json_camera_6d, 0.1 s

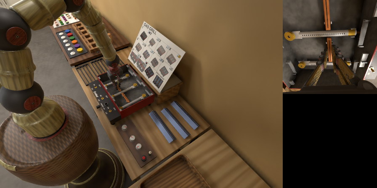R -176 -61 1161, -4 49 87, -85 45 -29, 13. Base. Camera 946, 0 -62 -78
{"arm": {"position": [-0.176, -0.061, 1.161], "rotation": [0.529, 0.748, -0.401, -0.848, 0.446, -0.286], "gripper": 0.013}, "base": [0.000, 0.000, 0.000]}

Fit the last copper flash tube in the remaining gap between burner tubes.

{"arm": {"position": [-0.176, -0.060, 1.162], "rotation": [0.529, 0.751, -0.395, -0.848, 0.448, -0.283], "gripper": 0.028}, "base": [0.000, 0.000, 0.000]}
